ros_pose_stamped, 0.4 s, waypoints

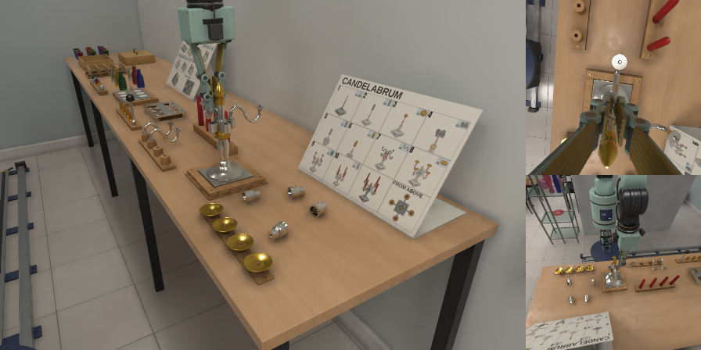R 801 33 215, 0 -1 -100, 100 1 0, 9. Base. Camera 412 -921 507, 44 78 -45, 87 -50 -2
pose: {position: {x: 0.8006, y: 0.0334, z: 0.2147}, orientation: {x: 0.704, y: 0.711, z: -0.001, w: 0.004}}
gripper: {position: 0.0094}
base: {forward: 0.0000, left: 0.0000, turn_left: 0.000}

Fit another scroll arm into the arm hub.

pose: {position: {x: 0.8006, y: 0.0334, z: 0.2149}, orientation: {x: 0.704, y: 0.711, z: -0.001, w: 0.004}}
gripper: {position: 0.0336}
